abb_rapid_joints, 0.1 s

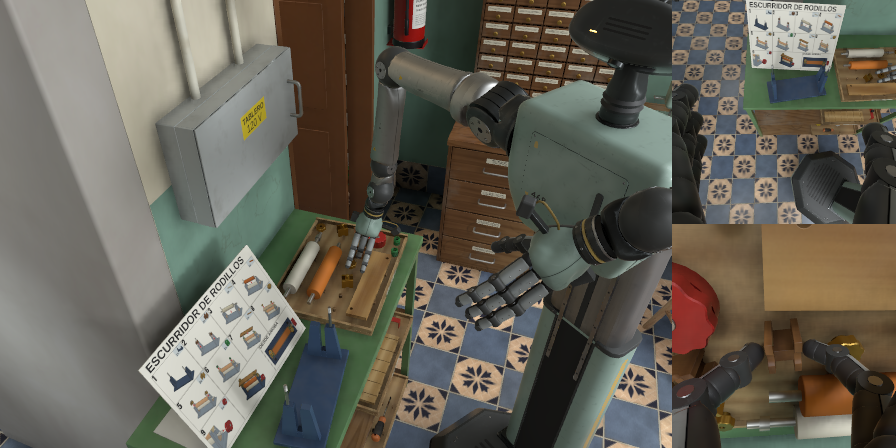R joints -20 93 -64 99 7 -14 44, 175 -608 37, 21 -13 -97, 70 71 6, 31, tips 0 -26 145, 23 102 130, 0 23 146, -23 102 130. L joints 103 62 -54 142 -71 17 -143, 415 88 621, 40 -62 -68, -85 -53 -2, 126, tips 0 76 145, 23 -74 147, 0 -74 147, -23 -74 147. Torso joints 940. Base. Camera 890 467 1195, -39 -67 -63, -85 53 -3
T_ROB_R: MoveAbsJ [-19.9,92.8,-64.4,98.7,6.9,-13.8,44.4], vmax, fine, tool0;
T_ROB_R: g_MoveTo 31.1;
T_ROB_R: Set_thumb [0.0,-25.9,144.6];
T_ROB_R: Set_index [23.0,101.7,129.7];
T_ROB_R: Set_middle [0.0,22.9,146.4];
T_ROB_R: Set_ring [-23.0,101.8,129.7];
T_ROB_L: MoveAbsJ [103.2,61.9,-54.2,141.6,-70.6,17.0,-142.7], vmax, fine, tool0;
T_ROB_L: g_MoveTo 126.1;
T_ROB_L: Set_thumb [0.0,75.8,144.9];
T_ROB_L: Set_index [23.0,-74.1,146.5];
T_ROB_L: Set_middle [0.0,-74.1,146.5];
T_ROB_L: Set_ring [-23.0,-74.1,146.5];
Set_torso [939.6];
Set_base [0.0,0.0,0.0];

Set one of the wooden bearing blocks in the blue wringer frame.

T_ROB_R: g_MoveTo 22.6;
T_ROB_R: Set_thumb [0.0,-21.1,144.6];
T_ROB_R: Set_index [23.0,102.8,128.6];
T_ROB_R: Set_middle [0.0,18.4,146.4];
T_ROB_R: Set_ring [-23.0,102.8,128.6];
Set_base [0.0,0.1,0.0];
